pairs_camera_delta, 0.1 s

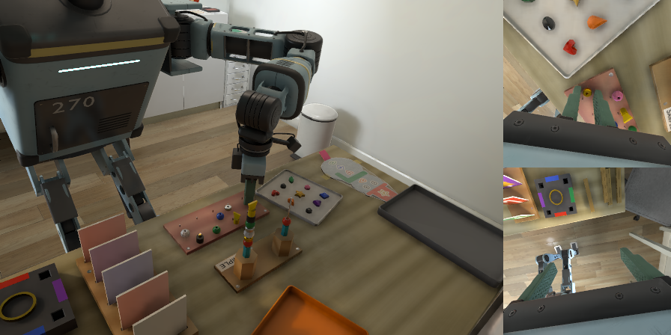R -475 -44 413, -9 83 54, -74 31 -60, 110. L -6 63 788, -10 83 55, -1 55 -84, 23. Base. Camera 507, 9 -83 -55

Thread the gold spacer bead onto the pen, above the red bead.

L: position x=+0 y=+2 z=+2 rotation rx=-0.1 ry=+0.0 rz=+0.0
